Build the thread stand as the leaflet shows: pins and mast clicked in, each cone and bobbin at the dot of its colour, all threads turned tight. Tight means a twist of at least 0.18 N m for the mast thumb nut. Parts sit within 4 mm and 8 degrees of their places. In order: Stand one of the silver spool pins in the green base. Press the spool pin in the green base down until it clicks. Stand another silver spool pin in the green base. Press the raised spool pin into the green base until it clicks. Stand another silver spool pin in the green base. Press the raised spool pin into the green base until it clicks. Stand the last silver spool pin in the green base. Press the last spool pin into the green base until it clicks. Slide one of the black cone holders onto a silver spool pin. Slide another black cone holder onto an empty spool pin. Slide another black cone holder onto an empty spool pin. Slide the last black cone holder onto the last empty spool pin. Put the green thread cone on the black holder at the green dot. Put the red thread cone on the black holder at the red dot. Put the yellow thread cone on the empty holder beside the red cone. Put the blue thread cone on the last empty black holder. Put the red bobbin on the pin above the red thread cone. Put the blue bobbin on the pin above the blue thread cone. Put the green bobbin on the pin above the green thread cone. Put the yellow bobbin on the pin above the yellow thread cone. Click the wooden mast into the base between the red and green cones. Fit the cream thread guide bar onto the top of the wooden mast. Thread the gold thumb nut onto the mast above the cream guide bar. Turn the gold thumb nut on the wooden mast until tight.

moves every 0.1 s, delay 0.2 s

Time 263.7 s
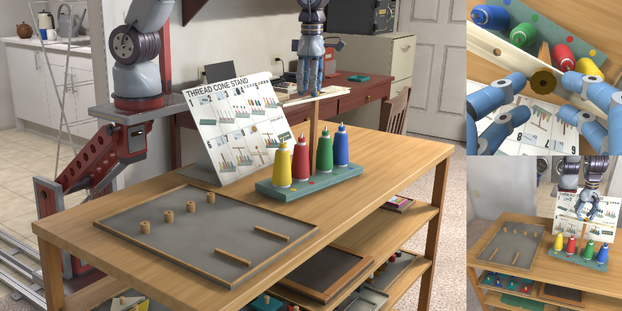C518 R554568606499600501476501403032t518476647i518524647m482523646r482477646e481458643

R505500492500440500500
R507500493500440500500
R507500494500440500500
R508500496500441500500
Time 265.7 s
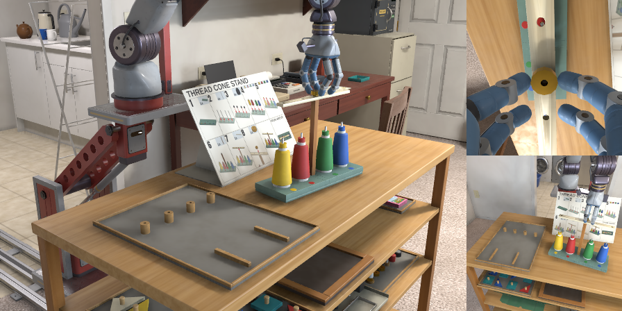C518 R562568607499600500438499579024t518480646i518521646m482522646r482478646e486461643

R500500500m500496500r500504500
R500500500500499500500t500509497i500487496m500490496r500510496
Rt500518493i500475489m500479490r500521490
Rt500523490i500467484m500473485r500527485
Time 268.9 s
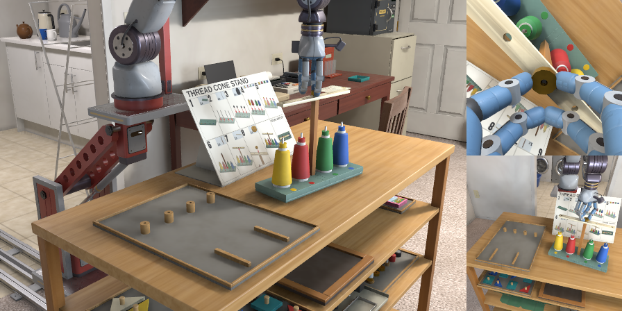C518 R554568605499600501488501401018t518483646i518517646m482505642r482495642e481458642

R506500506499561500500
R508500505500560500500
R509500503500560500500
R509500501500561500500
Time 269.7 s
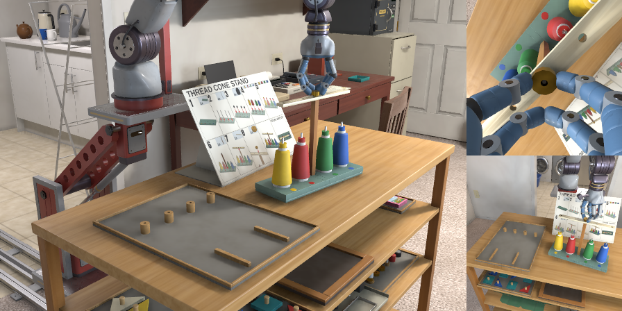C518 R559568609500600501401500511018t518483646i518517646m482505642r482495642e484459644

R497500500500485500500t500500499i500500499
R494500500500465500500t500499500m500501500r500499500
R492500499500448500500t500495500i500504500m500505500r500495500
R491500498500442500500t500494500i500506500m500512502r500488502
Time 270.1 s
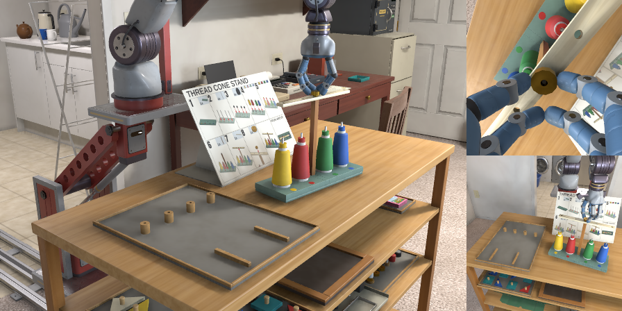C518 R559568609500600501402499521023t518481646i518520646m482507643r482493643e484459644

R492500496500441500500t500496500i500504501m500513503r500487503
R493500494500441500500t500499500m500510503r500489503
R495500492500441500500m500506502
R496500492500441500500m500504501
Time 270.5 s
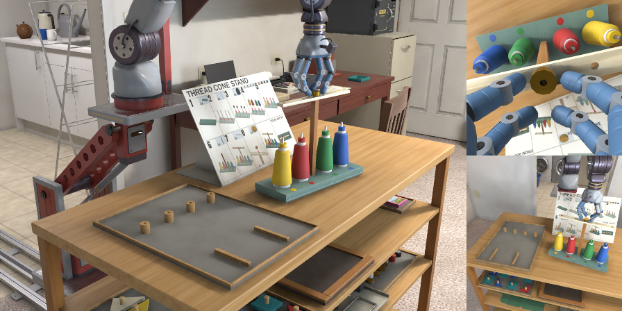C518 R556568608499600501417500444033t518475646i518524646m482517644r482483644e482458644

R498500492500441500500r500498501
R499500491500441500500
R501500491500441500500
R503500491500441500500
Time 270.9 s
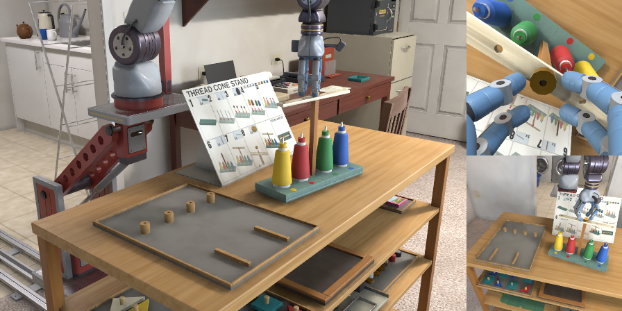C518 R554568605499600501484501401033t518476646i518524647m482523646r482477646e481458643

R505500492500441500500
R507500493500441500500
R507500495500441500500
R509500497500441500500
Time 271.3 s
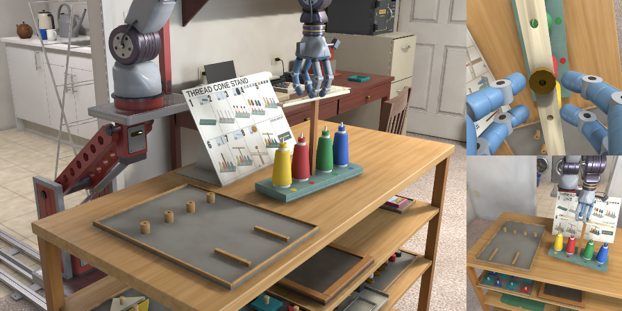C518 R555568602499600501561501421033t518476646i518524647m482524646r482476647e482459641

R509500499500441500500
R510500500500441500500
R508500502500441500500
R508500504500441500500
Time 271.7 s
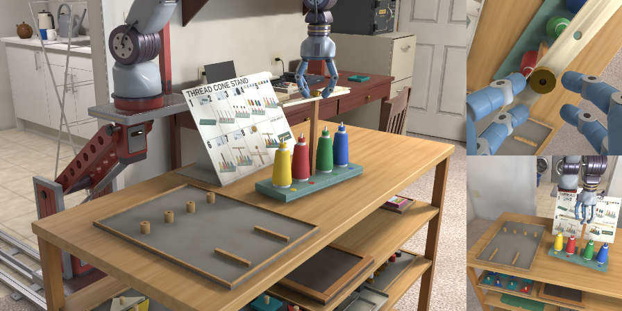C518 R558568600499600501600501491033t518476646i518524647m482524646r482476647e485461640

R507500506500441500500
R506500506500441500500
R504500507500441500500
R503500509500441500500
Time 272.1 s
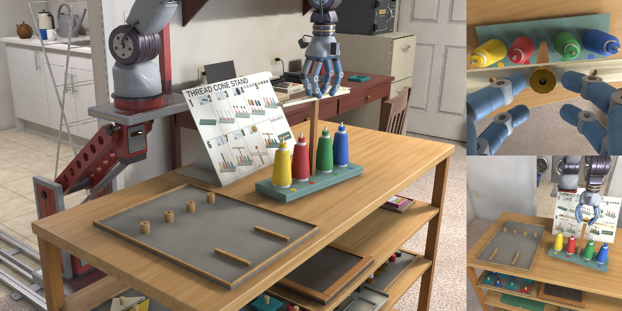C518 R561568601499600501575500566033t518476646i518524647m482524646r482476647e486463640

R501500510500441500500
R500500510500441500500
R498500508500441500500t500503500i500496500m500497500r500504500
R496500508500441500500t500506500i500495500m500496500r500505500
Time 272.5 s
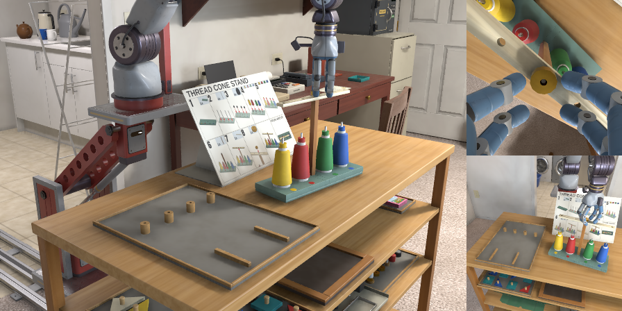C518 R563568605499600501502499600033t518476646i518524647m482524646r482476647e487462641

R495500506500452500500t500509500i500495500m500496500r500505500
R497500503500473500500t500504500i500495500m500496500r500506500
R499500500500491500500t500499500i500495500m500496500r500505500
R500500500500498500500i500499500m500496500
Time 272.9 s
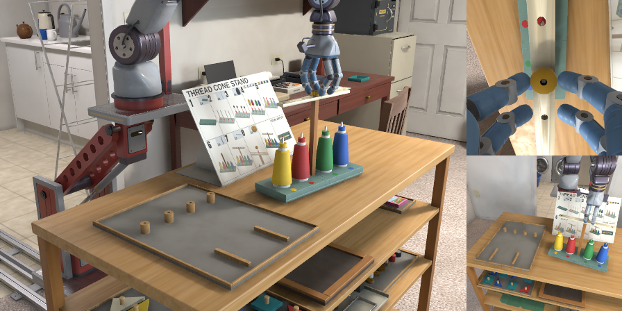C518 R561568608499600501432499573023t518481646i518520647m482520646r482480647e486461643

R500500500500499500500t500504499i500494498m500496499r500505498
R500500500500499500500t500514496i500482493m500485494r500516493
Rt500521491i500471486m500475487r500526486
Rt500522490i500467483m500475487r500525486
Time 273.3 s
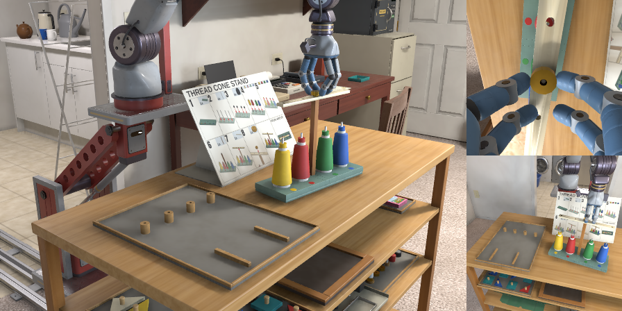C518 R561568608499600501425499567021t518481646i518518647m482516646r482486646e486461643

Rt500523490i500467483
hold
Rt500522490i500468483m500481490r500519490
R501500500500503500500t500525488i500464480m500478487r500522487
R502500498500521500500t500532481i500455469m500468478r500532477
R504500495500541500500t500533480i500453467m500467476r500533475
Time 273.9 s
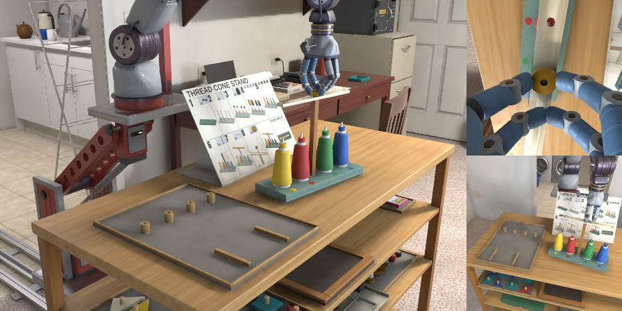C518 R561568608499600501425499567017t518484646i518517646m482507642r482496642e486461643

R504500493500553500500t500534480m500466476r500533475
R503500492500555500500
R502500491500555500500
R500500491500555500500
